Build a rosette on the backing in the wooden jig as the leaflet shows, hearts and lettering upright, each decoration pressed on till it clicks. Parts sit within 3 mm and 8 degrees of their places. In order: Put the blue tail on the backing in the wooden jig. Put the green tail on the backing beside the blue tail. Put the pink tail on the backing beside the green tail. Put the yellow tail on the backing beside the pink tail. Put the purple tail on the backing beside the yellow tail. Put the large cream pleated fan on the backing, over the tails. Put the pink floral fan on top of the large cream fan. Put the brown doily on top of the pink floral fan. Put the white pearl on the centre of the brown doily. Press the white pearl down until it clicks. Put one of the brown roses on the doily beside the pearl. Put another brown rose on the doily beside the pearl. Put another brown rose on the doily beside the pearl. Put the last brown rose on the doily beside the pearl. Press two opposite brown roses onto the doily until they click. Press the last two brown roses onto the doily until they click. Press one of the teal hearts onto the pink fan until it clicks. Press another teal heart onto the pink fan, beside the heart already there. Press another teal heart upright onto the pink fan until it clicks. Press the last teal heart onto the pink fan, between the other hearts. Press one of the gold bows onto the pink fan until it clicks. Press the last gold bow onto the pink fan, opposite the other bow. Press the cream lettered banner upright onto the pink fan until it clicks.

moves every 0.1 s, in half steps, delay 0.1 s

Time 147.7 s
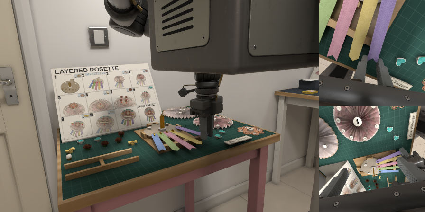C513 R544522443472595486545500410110e624449452 L535564400500600500576500565021e480469400

L500508500
L500508500
L498506500
L498504500
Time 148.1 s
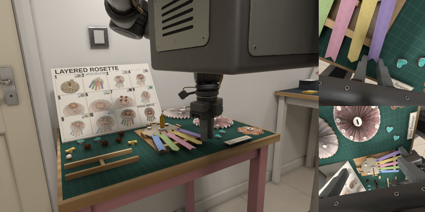C513 R544522443472595486545500410110e624449452 L535566400500600500576500565021e480471400

hold
hold
L500502500500500500510
L500502500500500500506
hold
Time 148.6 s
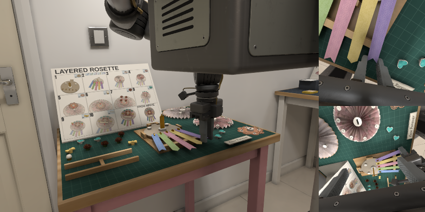C513 R544522443472595486545500410110e624449452 L535567400500600500576500565026e480471400

hold
R496504507502496499460 L498488500
R493514521507490497460 L494472499e493472503
R485528546513476497460 L468460495
